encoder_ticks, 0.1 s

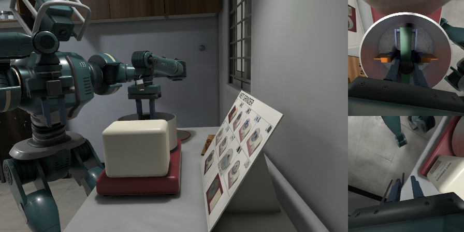R joints 116 53 -95 129 -68 92 -90, 324 -179 230, -1 1 -100, 26 97 1, 26. L joints 89 45 -78 125 97 -101 -167, 350 149 176, -1 2 -100, -92 -38 1, 35. Torso joints 315. Base. Camera 1026 -546 379, -61 77 -20, 79 61 -5
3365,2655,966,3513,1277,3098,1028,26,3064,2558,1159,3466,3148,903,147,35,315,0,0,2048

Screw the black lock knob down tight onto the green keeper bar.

3366,2655,966,3513,1277,3098,1029,26,3064,2562,1157,3464,3150,907,403,50,315,0,0,2048
